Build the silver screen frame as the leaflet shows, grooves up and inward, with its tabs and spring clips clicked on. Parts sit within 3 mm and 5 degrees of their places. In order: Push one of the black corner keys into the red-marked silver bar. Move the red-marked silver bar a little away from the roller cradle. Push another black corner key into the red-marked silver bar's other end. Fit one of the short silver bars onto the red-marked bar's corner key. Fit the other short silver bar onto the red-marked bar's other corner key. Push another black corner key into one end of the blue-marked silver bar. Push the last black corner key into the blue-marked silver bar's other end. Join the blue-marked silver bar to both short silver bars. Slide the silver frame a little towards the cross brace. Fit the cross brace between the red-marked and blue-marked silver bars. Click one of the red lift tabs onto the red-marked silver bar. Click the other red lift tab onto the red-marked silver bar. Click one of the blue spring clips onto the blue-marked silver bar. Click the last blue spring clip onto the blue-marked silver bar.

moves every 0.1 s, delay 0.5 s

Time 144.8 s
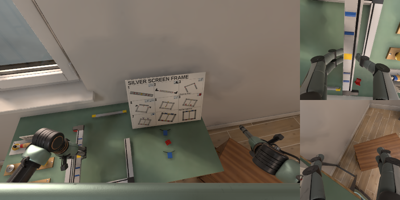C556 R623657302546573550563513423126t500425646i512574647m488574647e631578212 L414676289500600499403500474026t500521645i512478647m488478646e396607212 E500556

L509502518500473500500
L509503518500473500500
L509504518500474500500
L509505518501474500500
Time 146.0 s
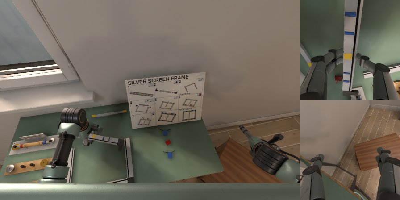C556 R623657302546573550563513423126t500425646i512574647m488574647e631578211 L426681313500600499490499401026t500521645i512478647m488478646e424624233 E500556

L499510499
L499506499
L499503499
hold
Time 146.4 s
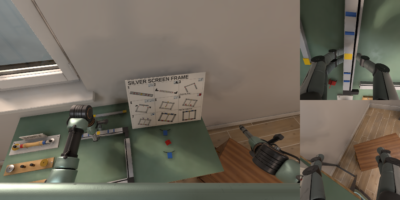C556 R623658302546573550563513423126t500425646i512574647m488574647e631578211 L429687320500600499521499402026t500522645i512479646m488479646e430625240 E500556

hold
hold
Lt500486495i500511497m500511496
hold
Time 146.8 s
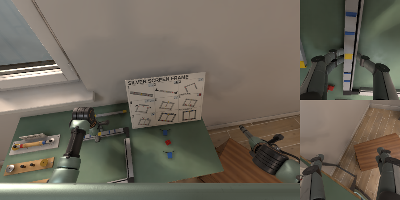C556 R623657302546573550563513423126t500425646i512574647m488574647e631578211 L430691320500600500522500403026t500522646i512479646m488479646e431625241 E500556

hold
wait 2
L499499498
hold
hold
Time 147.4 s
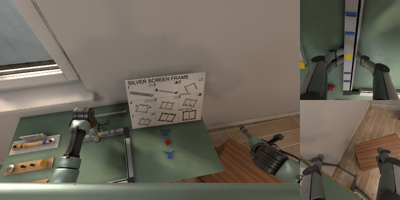C556 R623657302546573550563513423126t500425646i512574647m488574647e631578211 L430691320500600500522500403026t500522646i512479646m488479646e431625241 E500556

hold
hold
L499499500500502500500
L499500500500504500500
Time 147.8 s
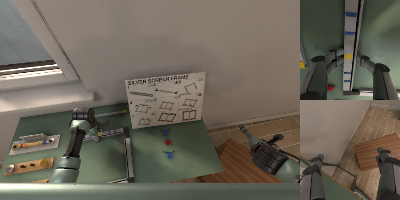C556 R623657302546573550563513423126t500425646i512574647m488574647e631578211 L430691320500600500522500403026t500522646i512479646m488479646e431625241 E500556

hold
L499501499
L499501498
L500501497
L500501496
